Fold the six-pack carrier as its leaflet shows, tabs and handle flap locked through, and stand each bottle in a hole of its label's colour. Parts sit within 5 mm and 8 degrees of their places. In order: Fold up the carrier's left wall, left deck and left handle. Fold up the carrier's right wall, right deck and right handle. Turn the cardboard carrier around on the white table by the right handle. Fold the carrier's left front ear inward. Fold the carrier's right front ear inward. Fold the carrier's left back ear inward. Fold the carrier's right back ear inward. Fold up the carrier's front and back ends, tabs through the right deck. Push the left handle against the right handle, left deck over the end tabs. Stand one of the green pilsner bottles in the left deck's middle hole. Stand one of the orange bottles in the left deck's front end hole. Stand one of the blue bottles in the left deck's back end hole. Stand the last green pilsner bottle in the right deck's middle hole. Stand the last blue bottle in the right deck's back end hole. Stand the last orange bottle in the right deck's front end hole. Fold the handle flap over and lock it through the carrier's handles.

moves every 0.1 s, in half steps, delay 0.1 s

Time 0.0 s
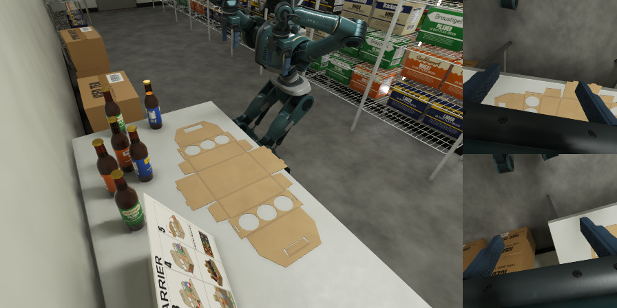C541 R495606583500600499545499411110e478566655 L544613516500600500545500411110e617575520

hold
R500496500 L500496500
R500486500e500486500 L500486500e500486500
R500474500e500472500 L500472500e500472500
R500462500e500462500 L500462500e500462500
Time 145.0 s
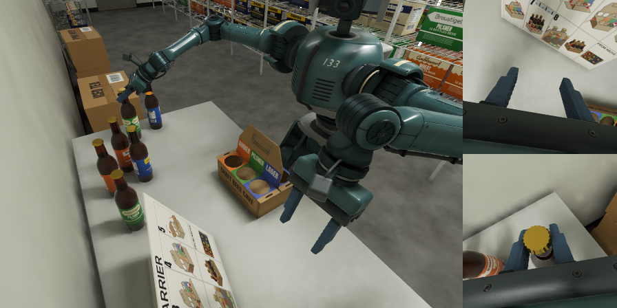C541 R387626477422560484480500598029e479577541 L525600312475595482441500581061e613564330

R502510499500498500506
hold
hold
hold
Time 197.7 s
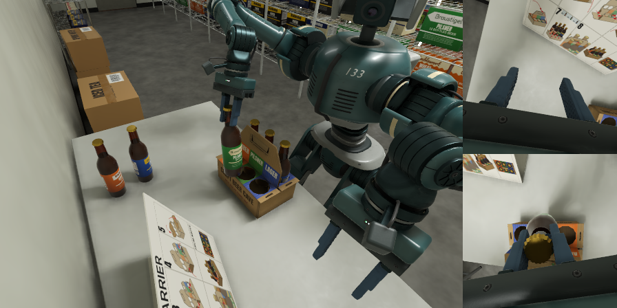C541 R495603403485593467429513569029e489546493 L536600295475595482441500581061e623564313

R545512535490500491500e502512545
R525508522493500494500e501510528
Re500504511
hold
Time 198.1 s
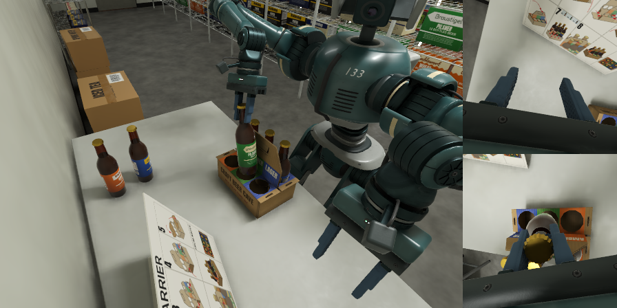C541 R504605409490592462430521568029e489548502 L536600296475595482441500581061e623564313

hold
R499506498
R498514496497498499500
R497516499
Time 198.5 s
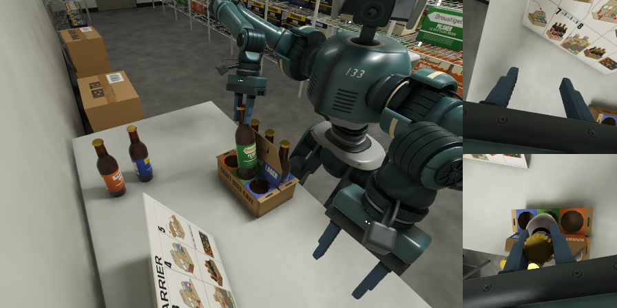C541 R503607409490592462430521568029e489548502 L536600295475595482441500581061e623564313

R495512504
R494508511
R493506514
R495510509
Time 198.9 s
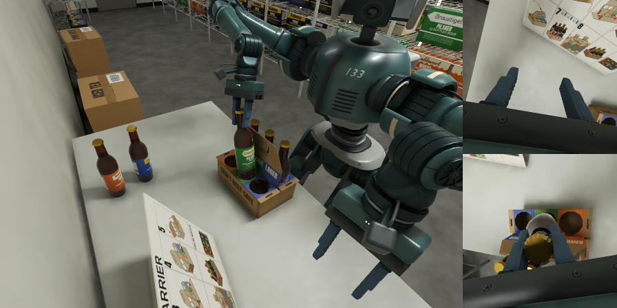C541 R502610410491592461429521567029e488551503 L536600295475595482441500581061e623564313

R499512503
R502508499
hold
R501496502
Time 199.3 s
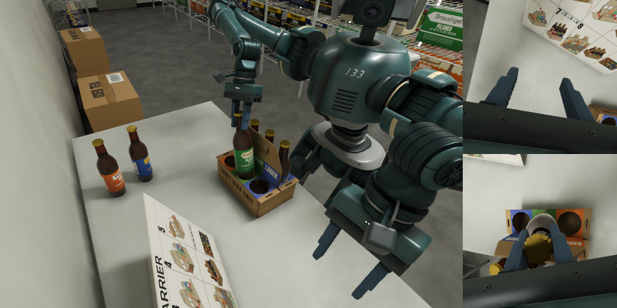C541 R502613410491592461429522567029e488552504 L536600295475595482441500581061e623564313

hold
R502498499501500502500
R507508491507500506500
R514520481512500508500
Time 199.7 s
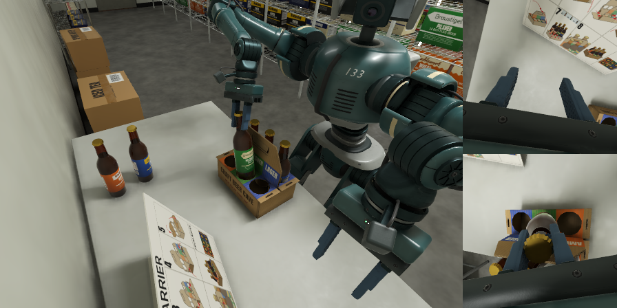C541 R502613410490592462429520567029e488552503 L536600295475595482441500581061e623564313

R518526477515500511500e503474429
R518526477515500511500e505476424
R516530482512500508500e505488435
R515536485509500507500
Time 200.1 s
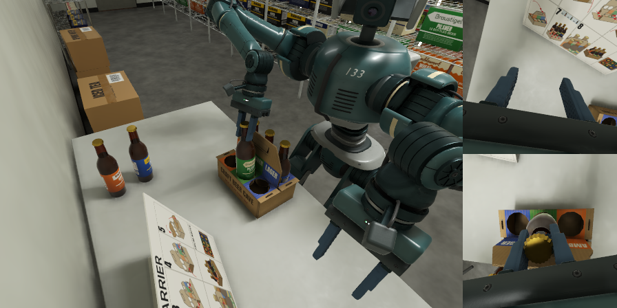C541 R506619405483594472428507569029e488548489 L536600295475595482441500581061e623563313

R511542489509500505500
R507542491505500502500
R503536497
R502528499500500500517
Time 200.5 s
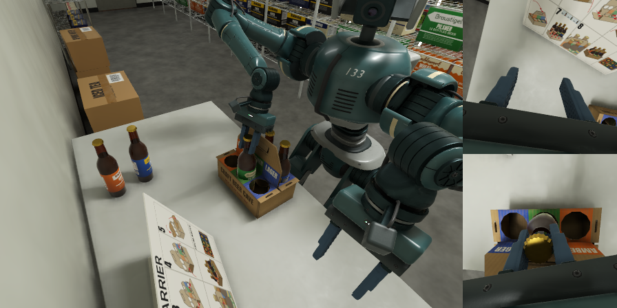C541 R507629402479595477428501569029e488549478 L536600295475595482441500581061e623564313

R503514501
hold
hold
hold
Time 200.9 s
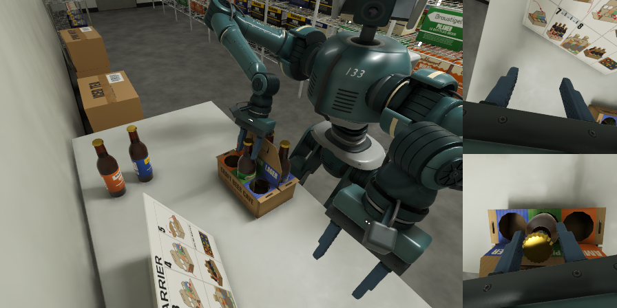C541 R508632402479595477428501569046e487551476 L536600295475595482441500581061e623564313

hold
R498458501
R496416502
R482412503500502500500e517462534
R459430506500504500503
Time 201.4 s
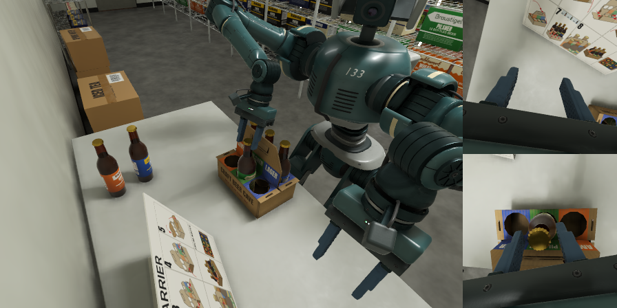C541 R507620402479595477428501570046e488547480 L536600295475595482441500581061e623564313

R431460512500508500500
R409486517500510500500
R401500518502510499500
R401500518501512502500
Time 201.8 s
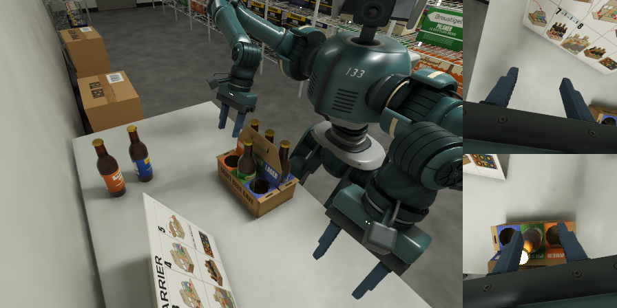C541 R490613406478595478433501574049e488546489 L536600295475595482441500581061e623564313

R404500519501512502500
R402500520500510500504
R401500518500510500500e496512510
R401500518501512502503
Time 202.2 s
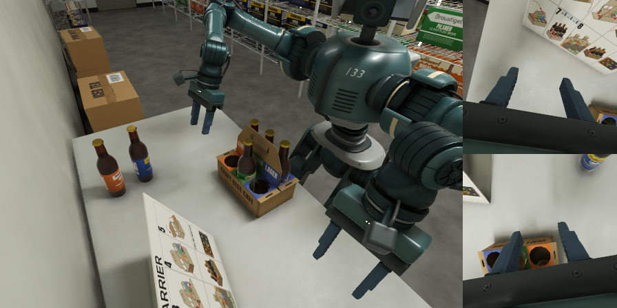C541 R469613410477595481439501579053e486551495 L536600295475595482441500581061e623564313

R403498517499512503500
R401500518501512502500
R401500518500510500500
R403498517500510500503
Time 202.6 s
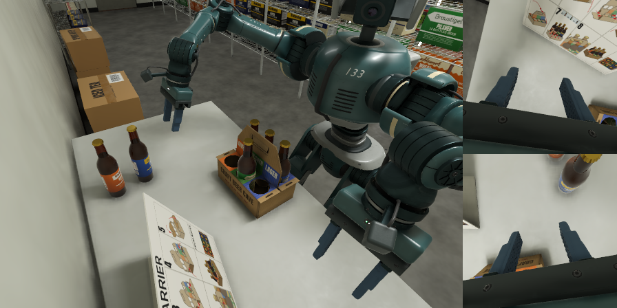C541 R447613414475595483446500584055e485554495 L536600295475595482441500581061e623564313

R401498518501512502500
R403500517499512503500
R402498515499510503500
R409498515501510502500
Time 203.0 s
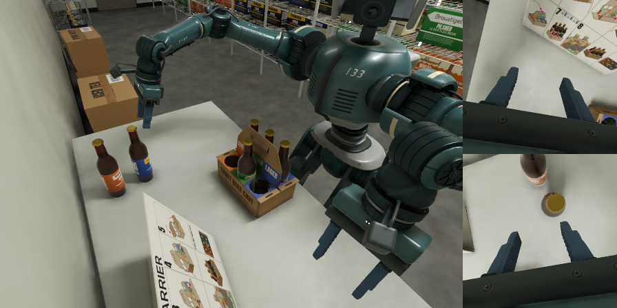C541 R425613419474595485454501589058e483559489 L536600295475595482441500581061e623564313

R445500508
R483500501499502503503
R499498498499500503500
hold
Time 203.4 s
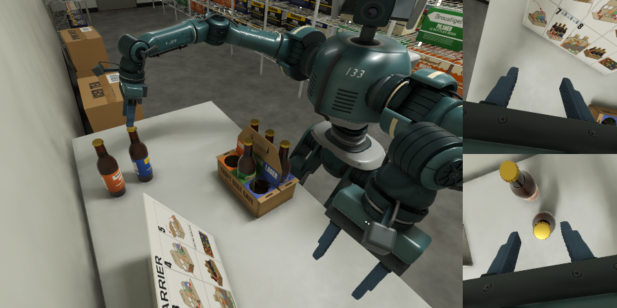C541 R415613421472595486457500590061e482562482 L536600295475595482441500581061e623564313

hold
hold
hold
R498532501
R496564500500500500494
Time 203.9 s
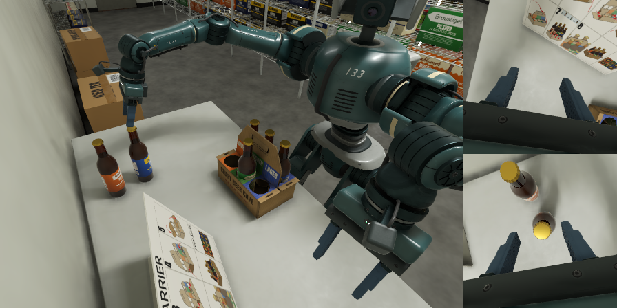C541 R415612420472595486457500590061e482562482 L536600295475595482441500581061e623564313

R496570500
R498556501500500500490
R500546500
R502542499
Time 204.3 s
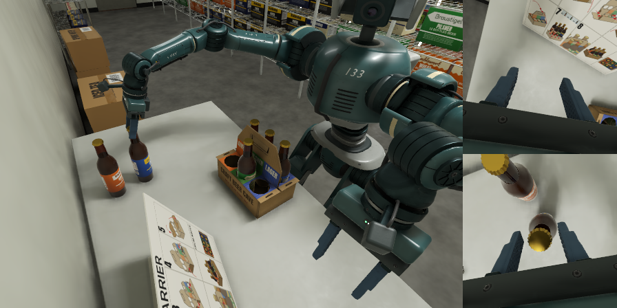C541 R414626420472595487457500590050e481568483 L536600295475595482441500581061e623564313

R502526499
hold
hold
R500500500500500500470
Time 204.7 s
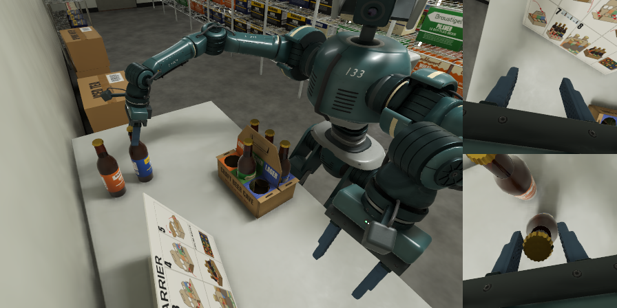C541 R415632420472595487457500590050e480571483 L536600295475595482441500581061e623564313

hold
hold
hold
hold
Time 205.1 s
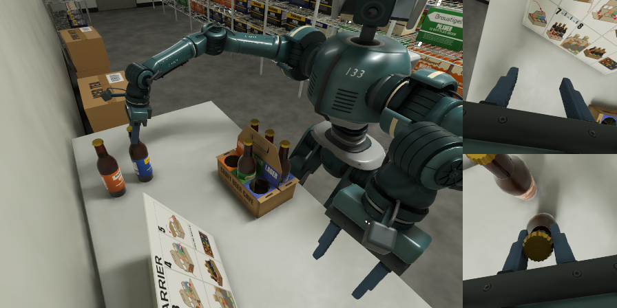C541 R415632420472595487457500590030e480571483 L536600295475595482441500581061e623564313

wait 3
R500494500
R500472500
R500440500e506468498
R499412498
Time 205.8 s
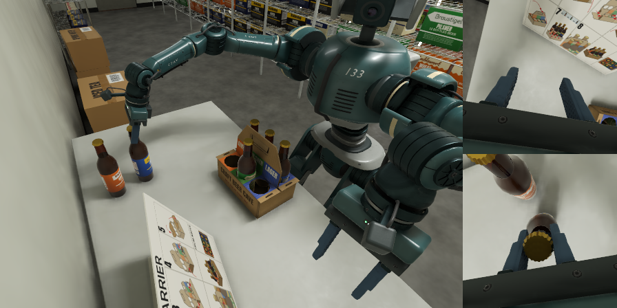C541 R415630421473595487457500590030e481570483 L536600295475595482441500581061e623564313

R502400499
R500398500
R499406498
R499442498
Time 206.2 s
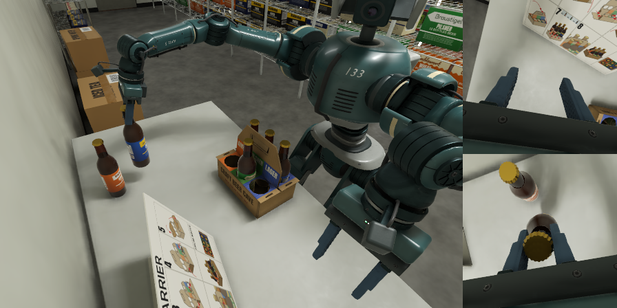C541 R415610421473595487457500590030e483561481 L536600295475595482441500581061e623563313

R502478499
hold
hold
R540496483500496500500
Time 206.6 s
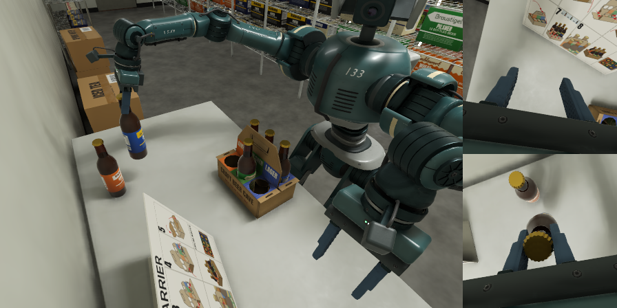C541 R415603420472595487457500590030e483559480 L536600295475595482441500581061e623563313

R581496466500492500500
R596494459500492500500
R594496460500492500500
R592498461500490500500e510476509
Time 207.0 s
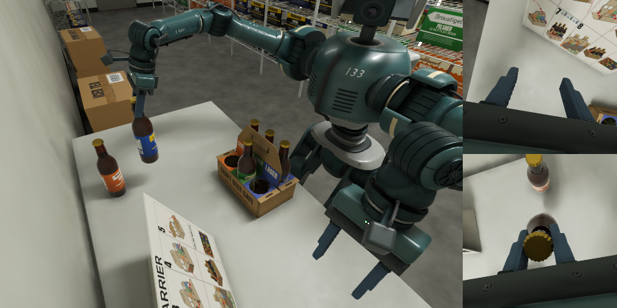C541 R428603414473595485453500588030e484555485 L536600295475595482441500581061e623563313

R595498457499490498500e511476500
R596496459499490498500e508480492
R596494459500490500500e508480488
R592496461500492500500e509480481
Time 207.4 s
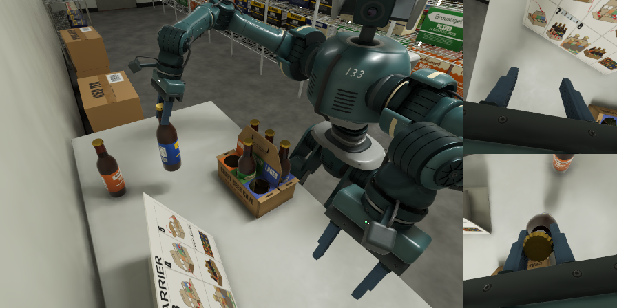C541 R449603405474595483446501584030e486551486 L536600295475595482441500581061e623564313

R591496459500492500500e511480476
R591496459500490500500
R593496458500490500500
R594496460500490500500
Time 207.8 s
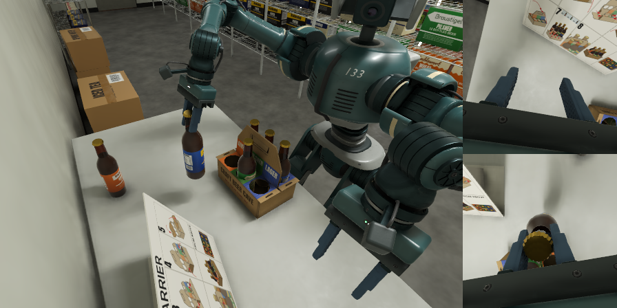C541 R469603396475595481441500580030e489547481 L536600295475595482441500581061e623564313

R594496460500490500500
R592496461500492500500
R590496462500492500500
R595496468500490500500
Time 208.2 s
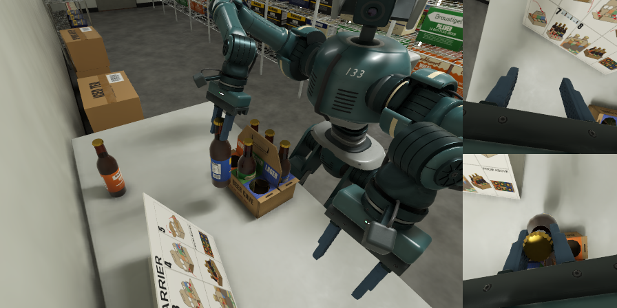C541 R489603386476595480435500576030e492543472 L536600295475595482441500581061e623564313

R595496477503490501500e530478457
R589496488509492505500e537472454
R575498498515492509500e541474452
R562508508515494511500
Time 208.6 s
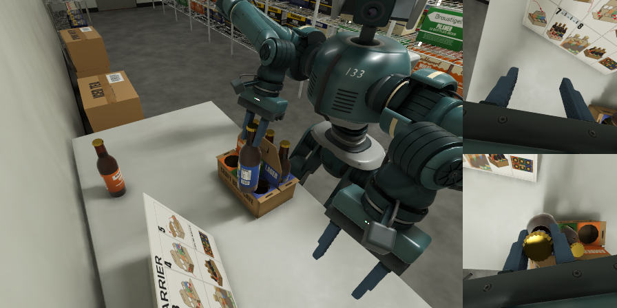C541 R510603381476595481430497572030e498538461 L536600295475595482441500581061e623564313

R550516516514498512500
R530510513509500507500
hold
R500496500
